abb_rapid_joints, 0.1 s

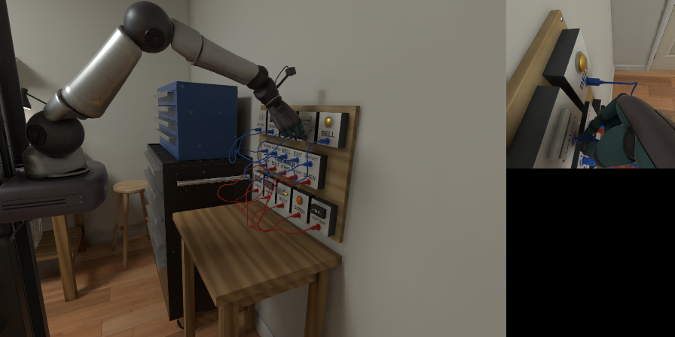R joints 34 47 54 71 107 -60 -34, 744 -97 379, 67 24 -70, -6 -93 -37, 0, tips 14 39 125, 16 59 126, 6 45 63, -10 43 56, -22 42 51. Torso joints 729. Base. Camera 200 -785 456, 46 86 -23, 89 -46 4
MoveAbsJ [33.9,46.9,54.5,71.4,107.3,-59.9,-34.4], vmax, fine, tool0;
g_MoveTo 0.0;
Set_thumb [14.5,38.8,124.7];
Set_index [15.9,59.2,126.3];
Set_middle [6.4,44.8,63.2];
Set_ring [-9.7,43.1,55.9];
Set_little [-21.9,41.7,50.8];
Set_torso [728.8];
Set_base [0.0,0.0,0.0];

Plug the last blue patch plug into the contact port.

MoveAbsJ [32.4,48.0,54.2,69.2,107.0,-60.2,-34.7], vmax, fine, tool0;
Set_thumb [19.5,65.9,113.0];
Set_index [20.8,31.1,113.2];
Set_middle [6.4,44.7,63.0];
Set_ring [-9.8,43.3,55.8];
Set_little [-21.3,41.9,51.5];
Set_base [0.1,0.0,0.0];
